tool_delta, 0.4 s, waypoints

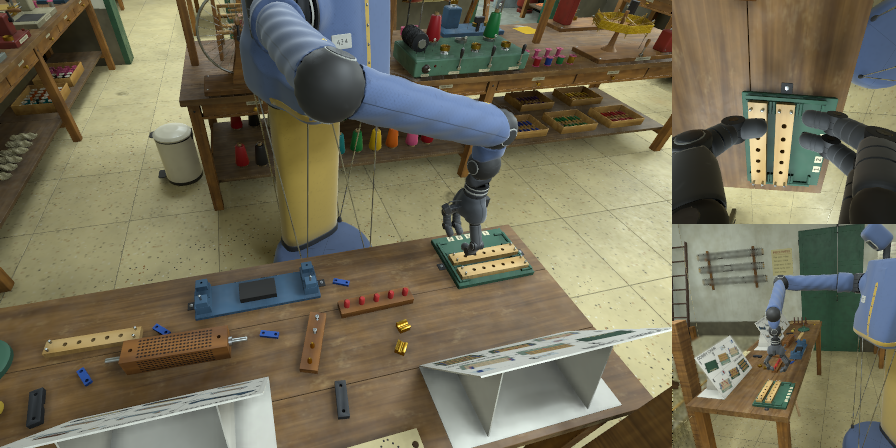R 373 770 755, 2 100 -2, -24 2 97, 39, tips 0 -32 159, 15 30 160, -15 30 161. Base. Camera 880, 2 68 73, 100 -2 0

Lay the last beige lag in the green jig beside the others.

R652495492499501501500t500500500i500500500m500500500
